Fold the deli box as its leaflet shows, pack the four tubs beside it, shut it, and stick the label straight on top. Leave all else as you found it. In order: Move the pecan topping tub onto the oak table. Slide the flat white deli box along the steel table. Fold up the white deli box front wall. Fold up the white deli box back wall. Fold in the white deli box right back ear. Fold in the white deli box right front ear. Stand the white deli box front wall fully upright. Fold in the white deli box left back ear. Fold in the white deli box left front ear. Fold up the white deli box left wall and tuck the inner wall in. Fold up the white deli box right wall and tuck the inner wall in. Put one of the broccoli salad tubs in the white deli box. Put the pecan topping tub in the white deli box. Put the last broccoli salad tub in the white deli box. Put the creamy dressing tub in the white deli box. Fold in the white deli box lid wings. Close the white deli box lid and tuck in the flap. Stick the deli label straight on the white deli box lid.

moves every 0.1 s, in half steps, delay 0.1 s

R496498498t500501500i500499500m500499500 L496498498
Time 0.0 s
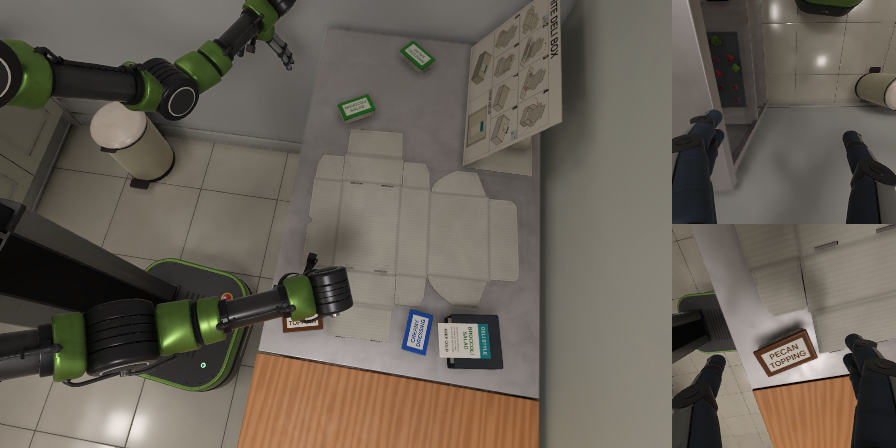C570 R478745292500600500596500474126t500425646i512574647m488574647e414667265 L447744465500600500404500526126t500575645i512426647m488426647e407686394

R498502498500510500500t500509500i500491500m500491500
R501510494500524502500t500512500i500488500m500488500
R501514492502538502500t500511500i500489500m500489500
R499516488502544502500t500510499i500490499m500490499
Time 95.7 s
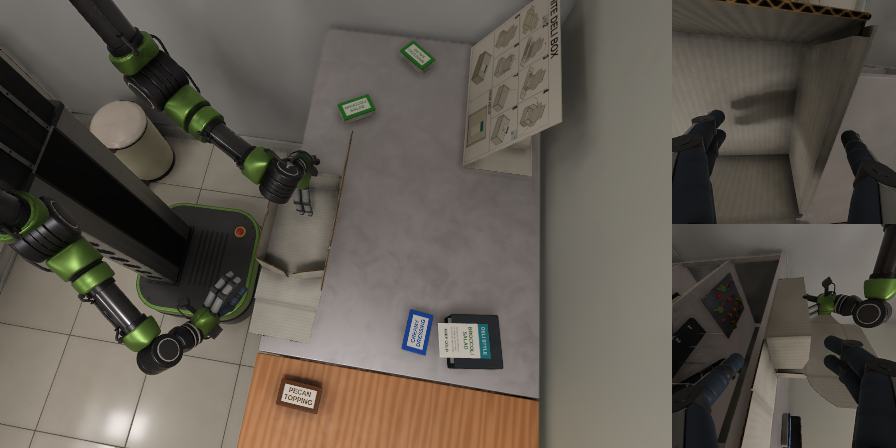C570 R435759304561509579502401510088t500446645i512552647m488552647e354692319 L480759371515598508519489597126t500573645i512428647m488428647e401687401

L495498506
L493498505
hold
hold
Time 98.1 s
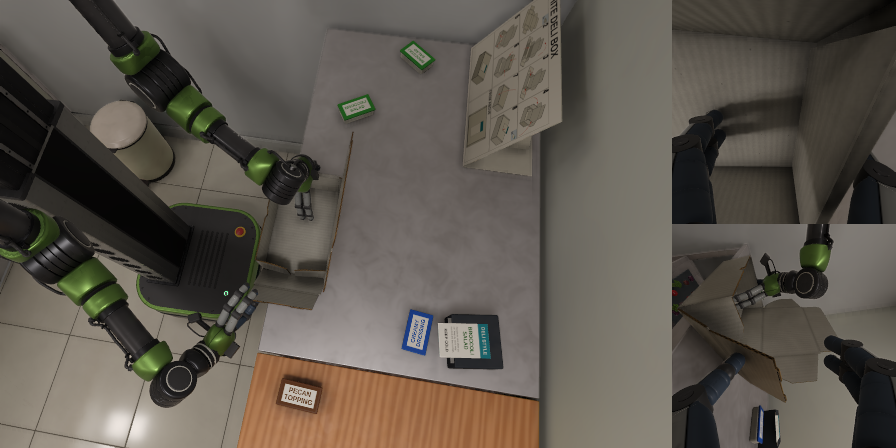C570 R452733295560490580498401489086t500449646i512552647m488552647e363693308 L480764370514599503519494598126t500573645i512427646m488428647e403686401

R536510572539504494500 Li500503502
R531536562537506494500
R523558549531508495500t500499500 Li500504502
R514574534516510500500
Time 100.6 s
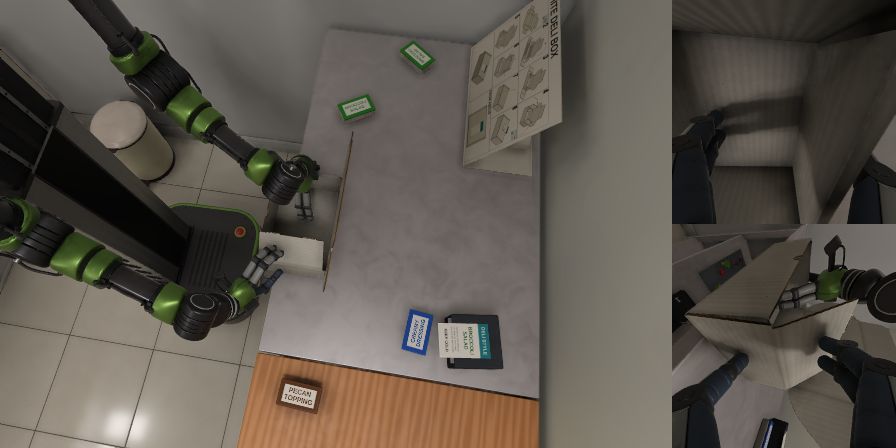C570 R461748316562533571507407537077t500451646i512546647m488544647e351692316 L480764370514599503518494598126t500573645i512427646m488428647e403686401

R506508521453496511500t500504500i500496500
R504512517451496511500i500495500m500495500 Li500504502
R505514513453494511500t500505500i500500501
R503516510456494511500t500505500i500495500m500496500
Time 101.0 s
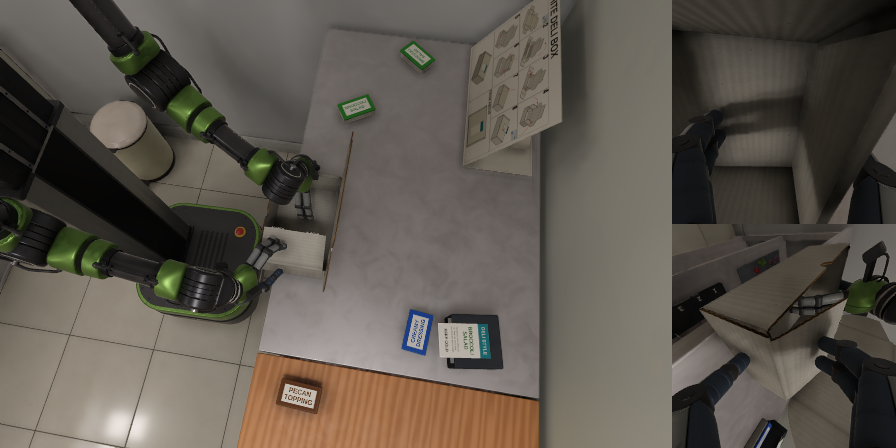C570 R461750319557555561511421561071t500454645i512544646m488540646e349692315 L480764370514599503518494598126t500573645i512427646m488428647e403686401

R503514508463496510500 Li500505502
R502514504469498509500t500505500i500491500m500496500
R502516502471498509500t500505500i500492500m500496500
R502516500473498507500t500505500i500493500m500495500
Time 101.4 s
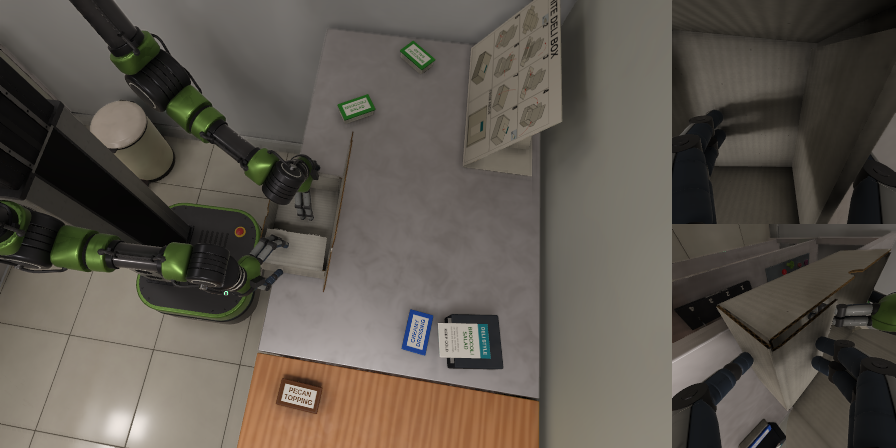C570 R461753319552569550514435575063t500459645i512541646m488536646e350692313 L480764370514599503518494598126t500573645i512427646m488428647e403686401

R500518498475498507500t500505500i500493500m500496500
R500520498477498508500t500505500i500493500m500496500 Li500506502
R500520496477498508500t500505500i500493500m500496500
R500520496479500506500t500505499i500493499m500496499
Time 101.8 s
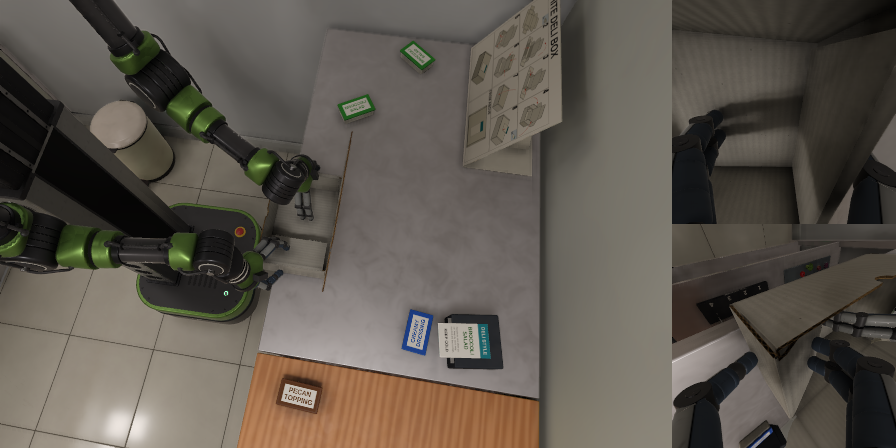C570 R461756319549576543515445582055t500463645i512537646m488533647e351692312 L480764370514599503518494598126t500573645i512427646m488428647e403686401

R500516496479500504500t500505499i500493499m500495499 Li500506503
R499514494481500504500i500493499m500495499
R499512494481500504500t500503500i500494500m500495500
R499510492483500504500t500504500i500494500m500494500 Li500507503
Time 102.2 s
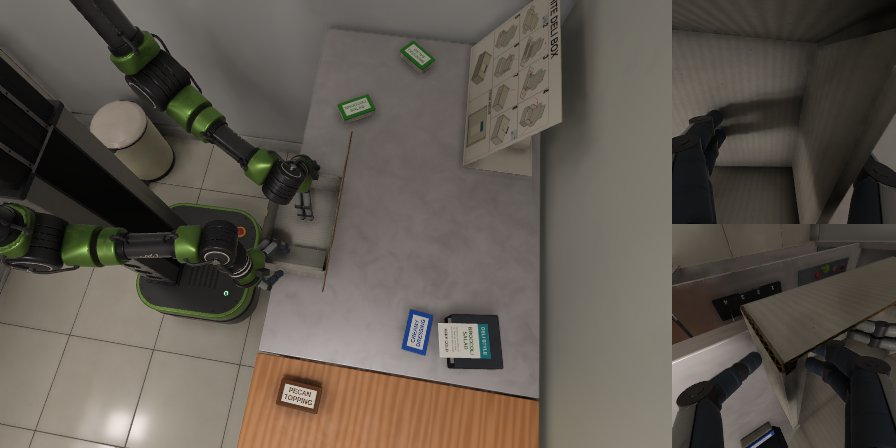C570 R461759319546582533516455588045t500468644i512531646m488529646e353692312 L480764370514599503518494598126t500573645i512427646m488428647e403686401

R501508490483500504500t500506500i500494500m500494500
R499504490485500504500t500507499i500494499m500494499
R499502490487500505500t500507499i500493499m500493499 Li500508503
R499500490487500505500t500507499i500492499m500492499
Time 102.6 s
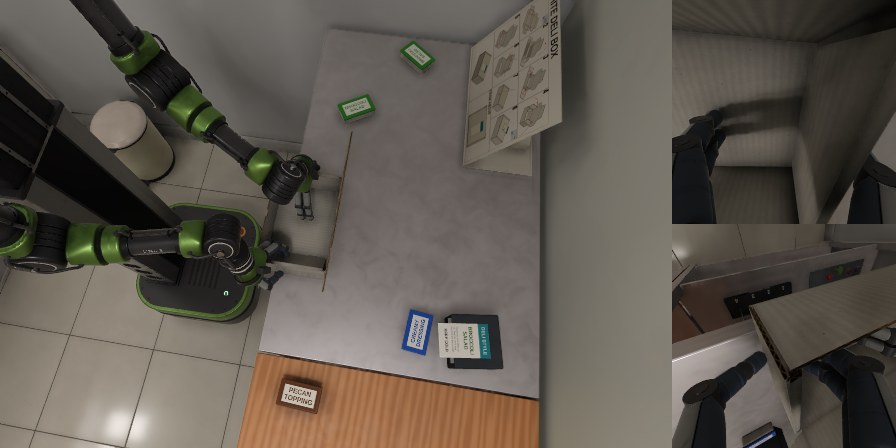C570 R461760318544586527516463591035t500474644i512527646m488525646e355693312 L480764370514599503518494598126t500573645i512427646m488428647e403686401

R499498490490500503500t500507499i500492499m500491499
R499496490490500503500t500507498i500491498m500490498
Rt500507498i500491498m500489497 Li500509503
R501494494t500507498i500491498m500488497
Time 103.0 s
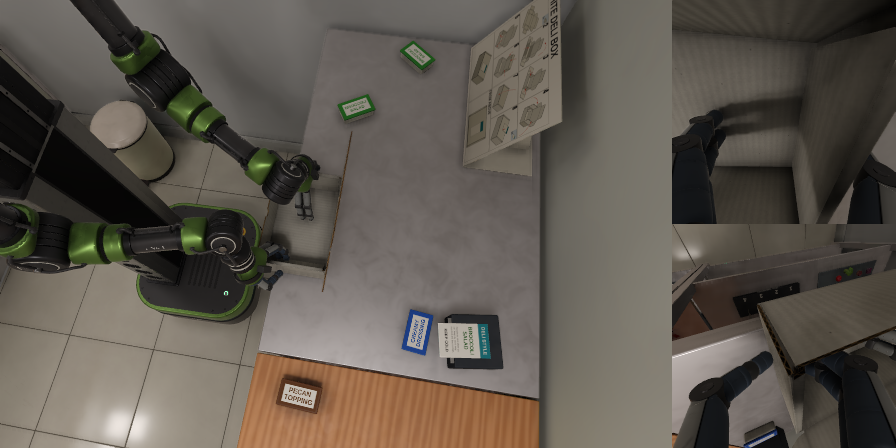C570 R461760317542588522517468593023t500481643i512521645m488520646e356693312 L480764370514599503519494598126t500573645i512427646m488428647e403686401

R500494496t500507499i500492499m500489497
R500492496t500507498i500492498m500488496
Rt500509498i500491498m500487496
Rt500510497i500490497m500486496
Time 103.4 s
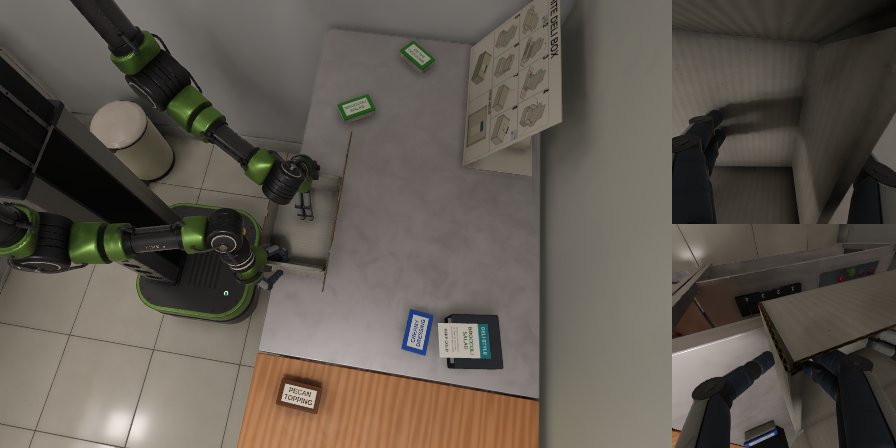C570 R461760316542588521517469594019t500482643i512518646m488518646e356693312 L480764370514599503519494598126t500573645i512427646m488428647e403686401

Rt500511496i500489497m500486495 Li500510504
R500494498t500513495i500488496m500484494
Rt500514495i500487496
Rt500515494m500483493 Li500511504
R500494496t500516494i500486495m500482493
R500490496
R500488496t500517493i500485494m500481493
R498484496t500518492i500484494m500480492 Li500512504
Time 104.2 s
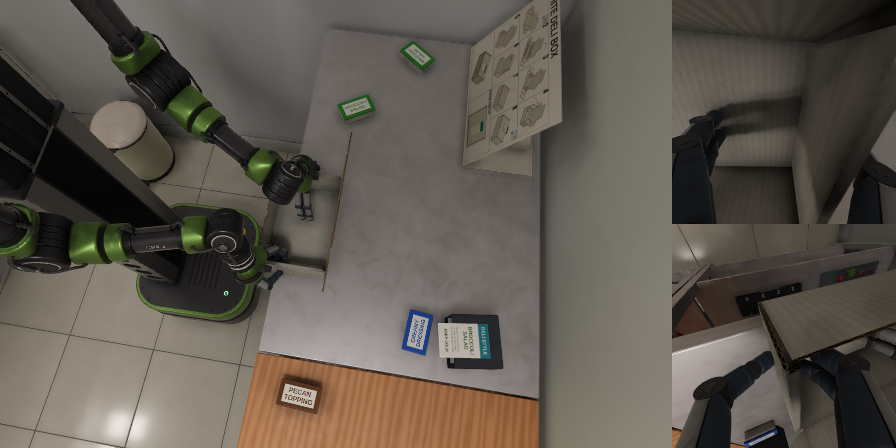C570 R461759316542588521517469594017t500482644i512517646m488517646e356693312 L480764369514599503519494598126t500573645i512426646m488428647e403686401

R498482496t500520492
Rt500521491i500484493m500480491 Li500513504
Li500514505
Rt500522489i500482492m500478490 Li500515505
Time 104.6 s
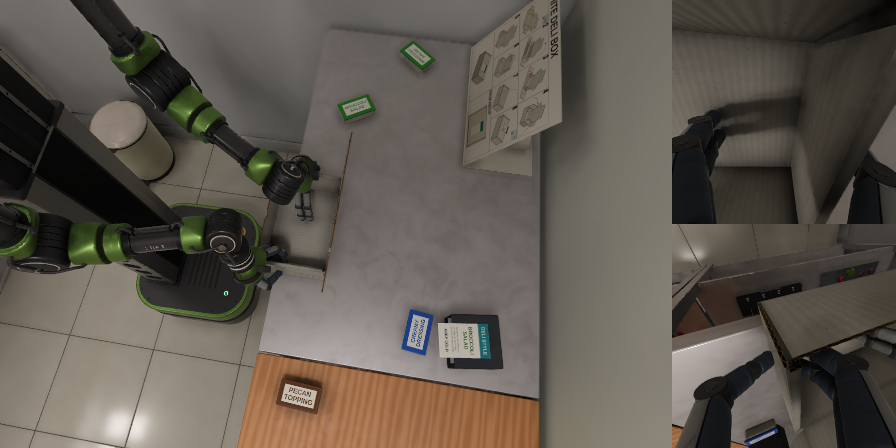C570 R461759316541588521517469594016t500483644i512516646m488516646e355693312 L480764369514599503519495598126t500573645i512425646m488428647e403686401

R502490498
Rt500524489i500482493m500477490 Li500516505
Li500517505
Rt500525488i500484493m500478490
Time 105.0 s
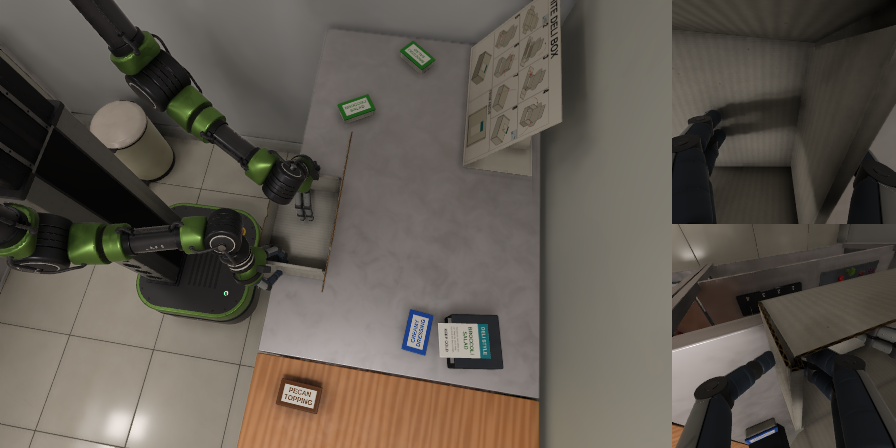C570 R461758316542588521517469594011t500484643i512511645m488513646e355693312 L480764369514599503519495598126t500573645i512426646m488428647e403686401

Li500517505
Li500517505
Rt500523488i500489495m500481490 Li500517505
Lt500501500i500516505m500499500
R500498504 L495496508t500502500i500515506m500498500
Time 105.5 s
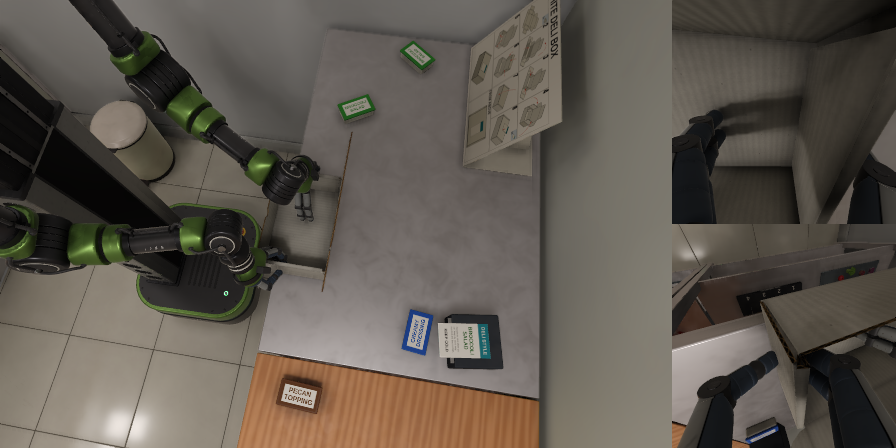C570 R461758315542588521517469594004t500487643i512507643m488509645e355693312 L480764369514599502519495598126t500573645i512427646m488428647e403686401

R500506504 L495460508
R500514504 L495426506
R496520502 L498398504t500499500i500504501m500501500
R494518501t500519491i500490496m500482491 L495396493500500498500t500490500i500500496m500510500
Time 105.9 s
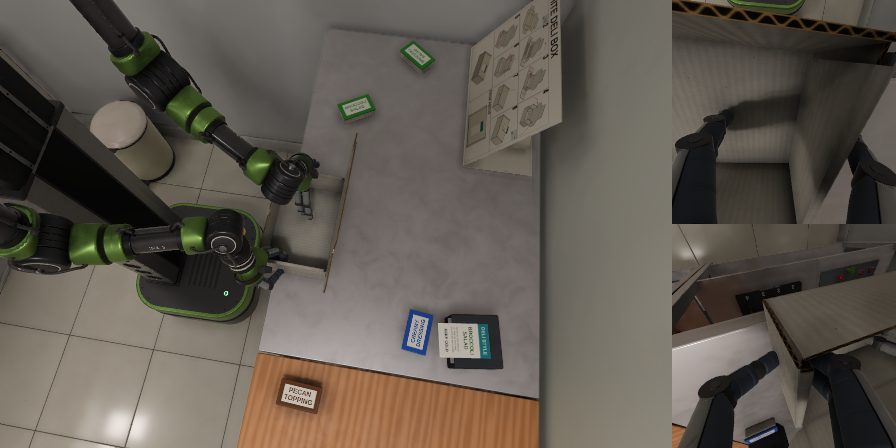C570 R462759316542588521517469594004t500488642i512508644m488510645e356693312 L480759370515599506518491598126t500575645i512439651m488425647e402687401

Rt500515494i500492497m500485493 L494410481490500501500t500488500m500512500
Rt500517493i500490496m500482492 L496436461477500504500t500488500i500500496m500511500
Rt500519491i500487494m500479490 L498462443467500504500t500489500i500505498m500510500
Rt500520490i500486493m500478489 L500478432459500506500t500489500i500508499m500511500
